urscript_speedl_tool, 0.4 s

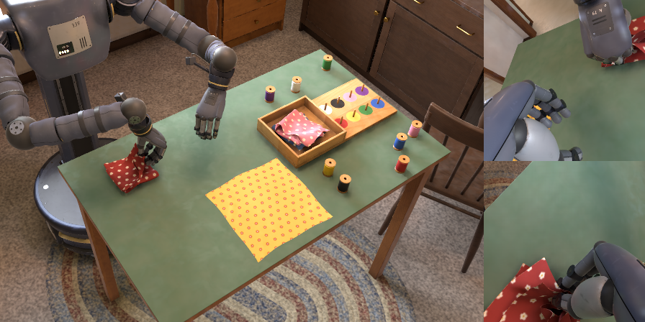R -246 1268 1113, -32 92 -22, 75 39 53, 0, tips 15 37 126, 21 49 125, 5 49 126, -12 47 122, -28 49 109. L -58 1186 1167, 1 100 4, 37 -4 93, 41, tips 15 -19 124, 21 -75 126, 4 -75 125, -13 -75 122, -28 -77 109. Base. Camera 1310, 3 75 66, 100 -4 0

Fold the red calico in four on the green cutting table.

speedl(in_tool([-0.001, 0.025, 0.017, 0.00, 0.00, 0.00]), a=5) # right
rq_move(255) # right
set_thumb([0.000, 0.000, 0.000]) # right
set_index([0.000, 0.000, 0.000]) # right
set_middle([0.000, 0.000, 0.000]) # right
set_ring([0.000, 0.000, 0.000]) # right
set_little([0.000, 0.000, 0.000]) # right
speedl(in_tool([0.000, 0.000, 0.000, 0.00, 0.00, 0.00]), a=5) # left
rq_move(145) # left
set_thumb([0.000, 0.000, 0.000]) # left
set_index([0.000, 0.000, 0.000]) # left
set_middle([0.000, 0.000, 0.000]) # left
set_ring([0.000, 0.000, 0.000]) # left
set_little([0.000, 0.000, 0.000]) # left
set_base([0.000, 0.000, 0.000])
